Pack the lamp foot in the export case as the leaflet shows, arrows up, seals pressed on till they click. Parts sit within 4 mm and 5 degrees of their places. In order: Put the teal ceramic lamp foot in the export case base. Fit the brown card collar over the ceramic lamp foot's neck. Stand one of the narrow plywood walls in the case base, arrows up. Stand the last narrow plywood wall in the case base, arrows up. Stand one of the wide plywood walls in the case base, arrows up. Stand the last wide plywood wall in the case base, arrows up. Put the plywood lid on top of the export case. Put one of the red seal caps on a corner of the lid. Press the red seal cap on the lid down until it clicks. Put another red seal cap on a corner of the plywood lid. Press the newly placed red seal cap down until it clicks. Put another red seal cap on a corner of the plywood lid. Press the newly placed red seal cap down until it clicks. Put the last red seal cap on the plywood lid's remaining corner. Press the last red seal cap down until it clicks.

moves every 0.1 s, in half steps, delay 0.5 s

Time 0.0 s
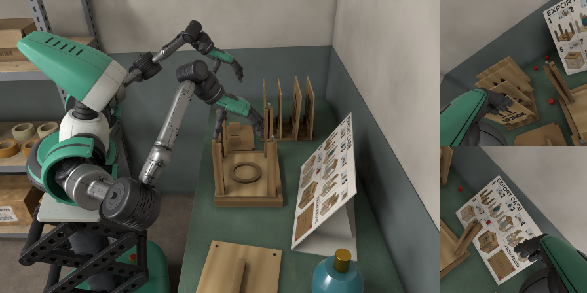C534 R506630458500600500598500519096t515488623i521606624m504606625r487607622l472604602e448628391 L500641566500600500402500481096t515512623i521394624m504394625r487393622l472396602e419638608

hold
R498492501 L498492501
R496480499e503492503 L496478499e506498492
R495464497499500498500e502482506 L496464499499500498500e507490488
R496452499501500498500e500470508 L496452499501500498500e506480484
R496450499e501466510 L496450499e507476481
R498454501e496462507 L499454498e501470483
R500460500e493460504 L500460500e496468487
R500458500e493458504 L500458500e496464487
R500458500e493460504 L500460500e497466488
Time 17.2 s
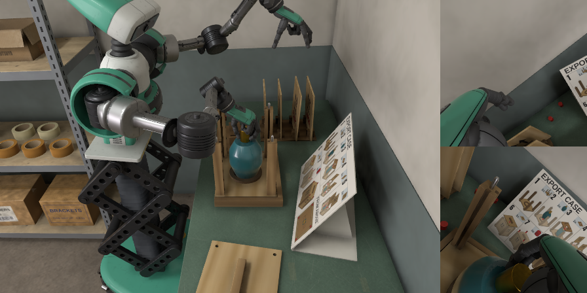C534 R516673518500600500600500492027t514524624i523567626m505566625r490543556l478542551e481616435 L560609564500600500400500508096t515512623i524395624m506394625r490460570l479461561e491616613

R498478499500500500500t500498500i499501500m500501500 L449584512500540500500t500488500i500511500m500512500
R498458494t500495500i499505500m500505500r500499502l500499501 L448584513501542502500t500488500i500511500m500512500
R501444473t500496500i500506499m501507499l500500503 L447584511499542502500t500489500i500504500m500511500
R506436448t500498500i500505499m501504500r500500505l500499504 L447586511499542502500t500496500i500504500m500505500
R510444424i501502499m501501500r500499504l501498506 L447588511501542502500t500497500m500504500
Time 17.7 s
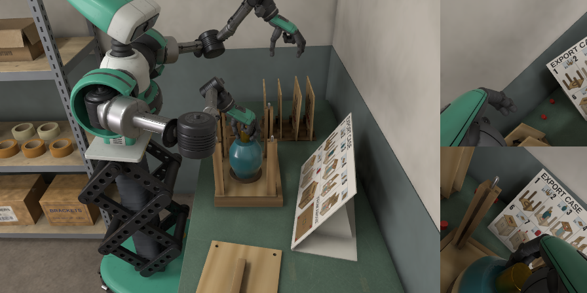C534 R516673518500600500600500492032t515522624i524569626m505569626r490543556l478542551e481616435 L553621565501600500404501527072t515498625i524413626m506409625r490460566l478461559e485625621

R512454409t501501500i501499500r500499507 L449586510500540500500t500501500i500501500m500501500
R512460403l501499502 L449586510500540500500t500491499i500505499m500505499r500499498l500500499e433506542
R512462403498500501500i500499500r500499503l501500502 L449586512501542502500t500499500i500501500m500501500r500499500l501500500
R512462403r500500502 L449586512499542502500t500494499i500503499m500503499r500500499
R512462405 L449586512499540502500t500502500i500498500m500498500r500500501l500500501
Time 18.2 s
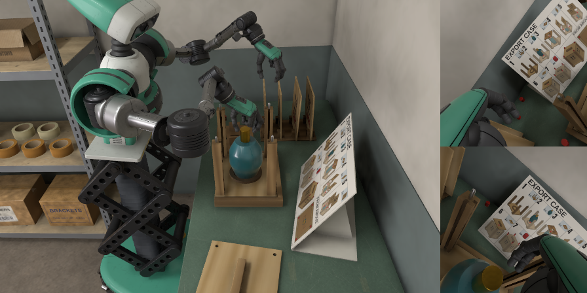C534 R517659508500600500600500492042t514518624i523576625m506575626r490542560l478541555e475609425 L539645568500600500422500562048t515485625i524423626m506422625r490460566l478461559e467637635

R512462405 L449586512500540500500
R512462403 L449586512500542500500
R512460403 L449586512500542500500
R512460405 L449586512501540502500
R512462405498500501500 L452584514501540502500
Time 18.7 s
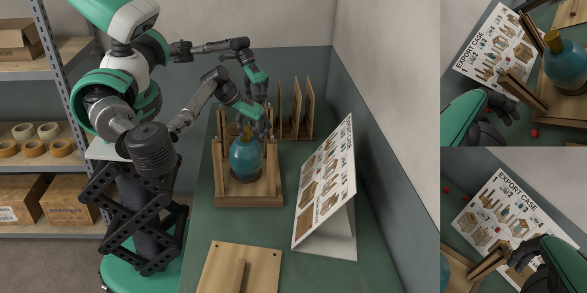C534 R520648482500600500600500492040t515519624i524574625m506574626r490540566l479539559e455607408 L525669571500600500451500587039t515480624i524426625m506426625r490460566l479461559e451637645

R512464405 L456580513500538500500
R512464405 L467564507500528500500
R512464409 L480544504500516500500
R509472429 L492522502
R505482453
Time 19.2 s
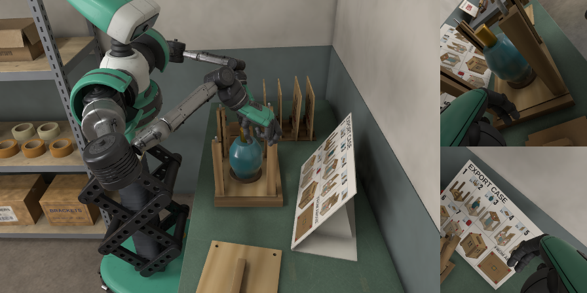C534 R524637455500600500600500492040t515519624i524574625m506574626r490541566l479540559e438608400 L511692575500600500487500599044t515482624i524424625m506424625r490460566l478461560e443638647

R504492476
hold
hold
hold
hold
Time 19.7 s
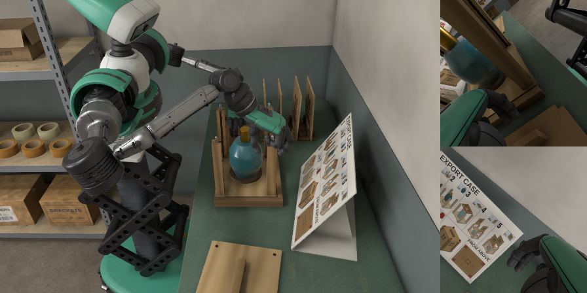C534 R526629434500600500600500493040t515519624i524574625m506574626r490541566l479540559e431608398 L506703576500600500501500600044t515482624i524424625m506424625r490460566l478461560e441641646

L502512499t500497500i500502500m500502500
L504526501500502500500t500495500i500504500m500504500
R500498500 L504538501i500504500
L504544501t500496500i500504500m500504500
L502538499t500497500i500504500m500504500
